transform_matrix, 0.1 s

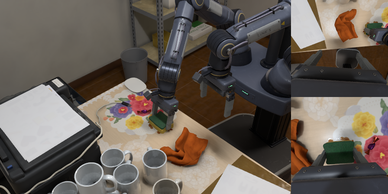R 587 7 24, 21 3 -98, 13 -99 0, 79. L 496 209 221, 0 0 -100, 0 -100 0, 110. Camera 1045 777 893, -35 -69 -64, -86 50 -6
right matrix: 0.970 0.127 0.207 0.587 0.125 -0.992 0.026 0.007 0.209 0.000 -0.978 0.024; gripper: 0.079
left matrix: 1.000 0.000 -0.002 0.496 0.000 -1.000 0.000 0.209 -0.002 0.000 -1.000 0.221; gripper: 0.110

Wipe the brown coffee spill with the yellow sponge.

right matrix: 0.970 0.128 0.206 0.586 0.125 -0.992 0.026 -0.002 0.208 0.000 -0.978 0.020; gripper: 0.078
left matrix: 1.000 0.000 -0.001 0.496 0.000 -1.000 0.001 0.209 -0.001 -0.001 -1.000 0.221
